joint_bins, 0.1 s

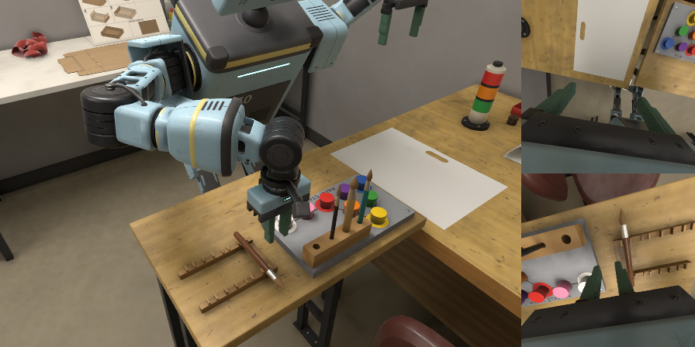R joints 134 40 -102 89 -79 88 -133, 565 -240 71, -3 -1 -100, 1 -100 1, 25. L joints 8 126 60 111 134 -103 52, 367 285 316, 0 0 -100, 0 -100 0, 110. Torso joints 356. Base. Camera 990 -563 610, -67 45 -59, 56 83 0

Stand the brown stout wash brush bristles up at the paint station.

125 125 128 115 136 138 118 57 128 128 128 128 128 128 128 255 128 128 128 128
